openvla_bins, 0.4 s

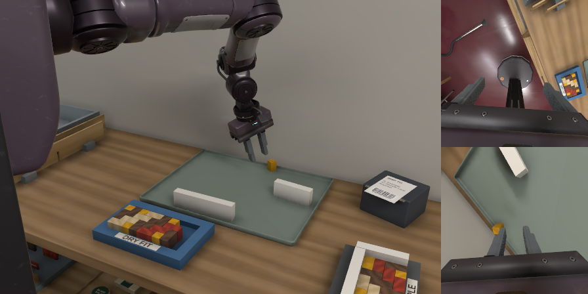R 103 18 1251, 25 82 52, -84 45 -31, 31. L -575 -135 814, -1 91 41, 85 -21 48, 110. Base. Camera 1470, 1 -91 -41

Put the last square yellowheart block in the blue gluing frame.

152 118 158 128 131 130 72 128 128 128 128 128 128 255 128 128 128
